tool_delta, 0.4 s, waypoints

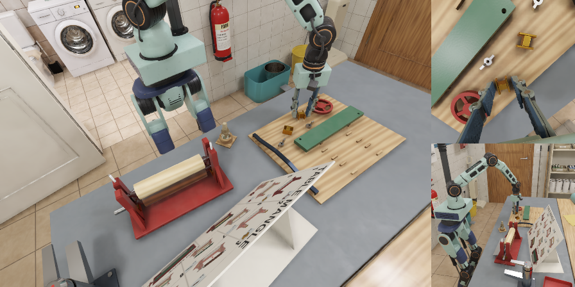R 263 546 607, 0 100 0, -100 0 0, 39. Base. Camera 1407, -8 75 66, 99 11 0

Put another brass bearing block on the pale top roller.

R500500500500500501462 B500500500
